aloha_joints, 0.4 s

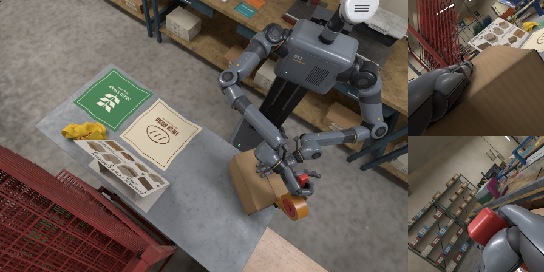R joints 69 32 -54 83 116 -18 47, 642 182 462, -31 95 -5, 95 31 -1, 12, tips 17 5 123, 24 34 75, 6 34 76, -12 30 74. L joints 11 48 -47 119 17 -29 26, 518 51 155, 31 -28 -91, -66 62 -42, 26, tips 52 -105 74, 33 -143 96, 6 -153 101, -22 -144 97. Torso joints 756. Base. Camera 1022 -149 1299, -40 -13 -91, -45 89 7
[0.200, 0.837, -0.815, 2.079, 0.298, -0.501, 0.451, 0.27, 0.052, -0.105, 0.074, 0.033, -0.143, 0.096, 0.006, -0.153, 0.101, -0.022, -0.144, 0.097, 1.201, 0.553, -0.950, 1.449, 2.020, -0.309, 0.818, 0.13, 0.017, 0.005, 0.123, 0.024, 0.034, 0.075, 0.006, 0.034, 0.076, -0.012, 0.030, 0.074, 0.756, 0.000, 0.000, 0.000]

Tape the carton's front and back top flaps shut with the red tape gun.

[0.214, 0.837, -0.826, 2.070, 0.313, -0.528, 0.453, 0.24, 0.052, -0.105, 0.074, 0.032, -0.140, 0.099, 0.006, -0.149, 0.105, -0.022, -0.142, 0.100, 1.045, 0.596, -0.828, 1.589, 2.027, -0.301, 0.685, 0.12, 0.019, 0.006, 0.123, 0.024, 0.034, 0.072, 0.006, 0.034, 0.072, -0.012, 0.029, 0.069, 0.756, 0.000, 0.000, 0.000]
